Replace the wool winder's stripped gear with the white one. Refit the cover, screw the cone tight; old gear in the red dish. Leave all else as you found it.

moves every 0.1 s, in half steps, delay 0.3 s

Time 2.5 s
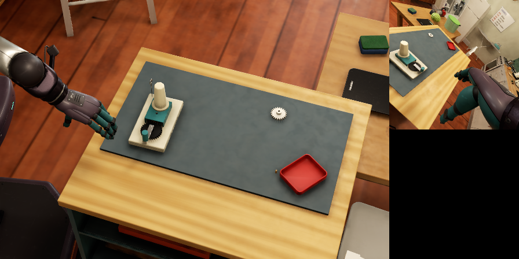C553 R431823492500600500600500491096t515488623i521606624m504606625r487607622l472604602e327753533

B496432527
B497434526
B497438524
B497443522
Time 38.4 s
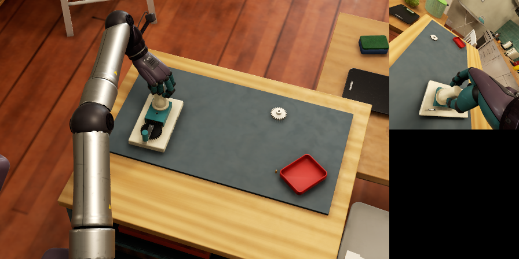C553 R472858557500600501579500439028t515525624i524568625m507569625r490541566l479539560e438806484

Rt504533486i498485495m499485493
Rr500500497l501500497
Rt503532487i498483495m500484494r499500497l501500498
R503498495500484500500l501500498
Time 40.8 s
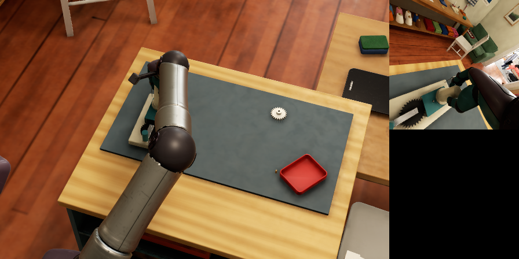C553 R471858557502600499448502585023t515527624i524565625m506566624r490543556l478542551e490786449

R503500495499436504500t501519495i499492498
R501496496498468502500t501518495
R501490496
hold
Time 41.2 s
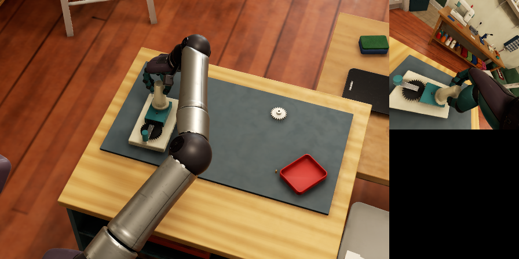C553 R471858557501600501409500541024t515528624i524566625m506567625r490543556l478542551e493803461

Rt501517495
hold
Ri498492498m500492497
hold
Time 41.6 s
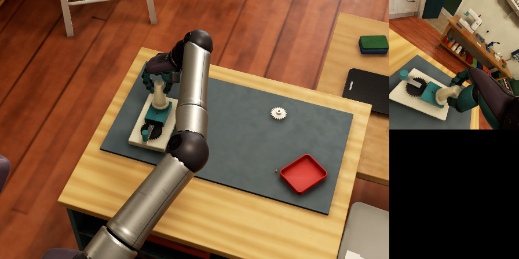C553 R471857557500600500406500535024t515528624i524566625m506567625r490543556l478542551e492804463

hold
R502482500500502500500
R503464504500508500500
R508442519502518500500
R516430538500528500500
R524436558500536500500
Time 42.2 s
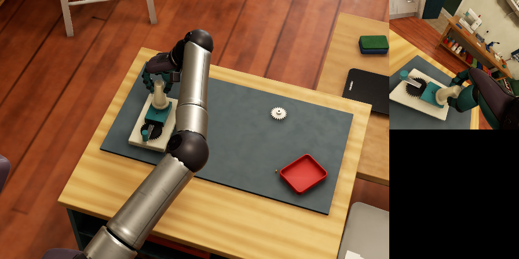C553 R472856557500600500407500536024t515528624i524566625m506568625r490543556l478542551e492804463

R530454573500540500500i499491497m500491496
R532480577500542500500
R532502577502542500500
R528530568502542500500t502520494m500490497
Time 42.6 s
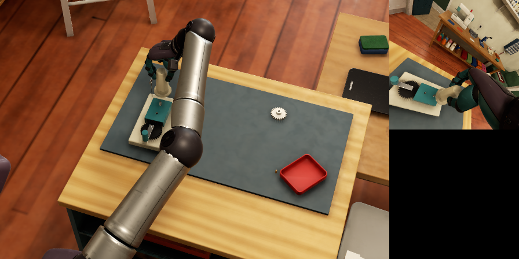C553 R474847562500600500412500547024t514528624i524566625m506568625r490543556l478542551e488803465

R525552560502544500500t502521493i498490497m499489496
R520574547500544498500
R516588536500544498500
R511594522500540500500
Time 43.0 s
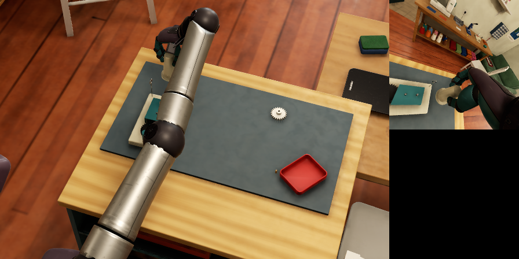C553 R479847576499600500427499569024t514528624i524566625m507568625r490543556l478542551e476814478

R506592511502536500500t503522493i498489497e551492469
R505576503502526500500e540498475
R500556498e526504486
R500534498
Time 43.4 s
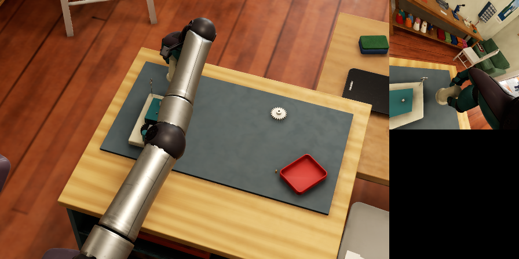C553 R482861583500600499446500584023t514528624i524566625m506567625r490543556l478542551e482814475

R499520496t502518494i499491497m500490496
Rt501508498i499496499m500496499
Rt500499500i500501500m500501500
Rt500497500i500503500m500503500
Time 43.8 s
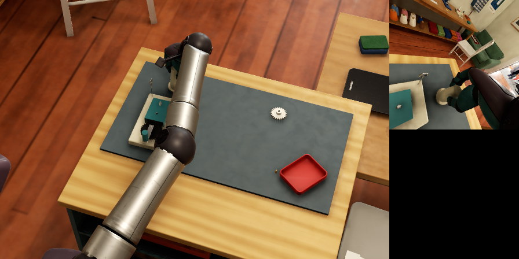C553 R482870583500600500453500588023t515528624i523566625m506567625r490543556l478542551e485814473

Rt500496500i500505500m500505500
R500498498
Rt500497500i500502500m500502500r500499501l500500501
Ri500501500r500498503l500499504
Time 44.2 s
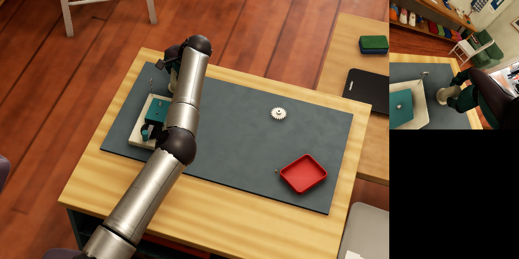C553 R482871583500600500453500588030t514525624i523569625m506570625r490543556l478542551e485814473

Rr500497505l500499503
Rt501499500m501500500r500499506l501498505
Rl500500503
Rr500500504l500500503
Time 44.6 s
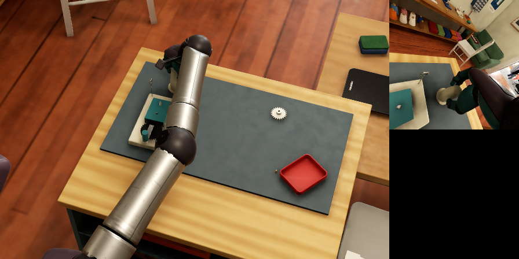C553 R482871583500600500453500588035t514522624i523572625m506573625r490541559l478541554e485814473

Rr500500502l500500502
Rr500500502
Rr500500502
Rl501500501
hold
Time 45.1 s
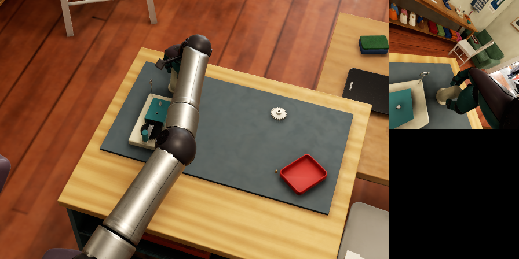C553 R482871583500600500453500588035t515522624i523572625m507573625r490541566l478540558e485814473

hold
R500478498l500499501
R499456496500498500500
R497428495500492500500
R495414487500482500500t500493500i500507500m500506500
R490410471500470500500t500483500i500516500m500516500
R484418454500462500500i500515500
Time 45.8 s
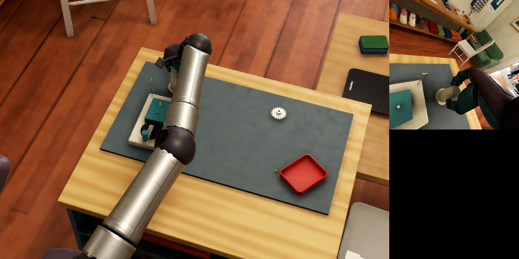C553 R482867583500600500453500588035t515522624i523572625m507573625r490540566l478539560e484813473

R476438434500456500500t500490500
R471460420500454502500
R469486412500454502500
R467506413500454502500
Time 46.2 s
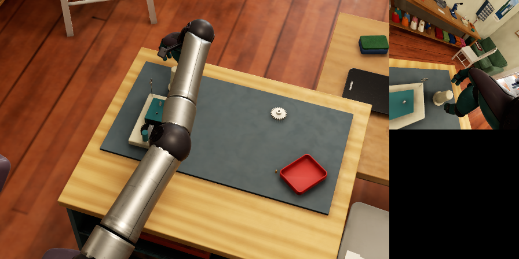C553 R480853579500600500439500579065t515507624i523587625m507587625r490540566l478539560e483809472

R468524415500454500500
R468538417498452500500
R469554423498454500500
R473564430498456500500e536520478
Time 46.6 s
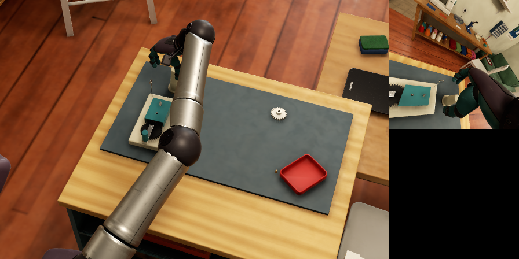C553 R475851566500600501421499561068t515505624i523588625m507588625r490540566l478539560e491802463

R481568449500464500500
R489560466500472500500
R494540483
hold
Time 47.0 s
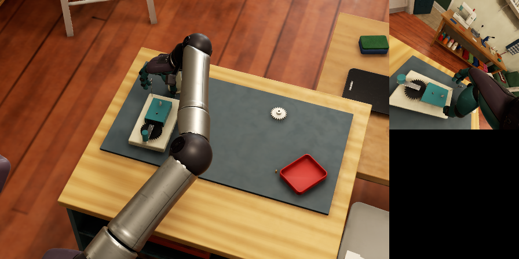C553 R470860554500600500408500539068t515505624i523588625m507588625r490540566l478539560e496804458

R499506496
hold
hold
hold
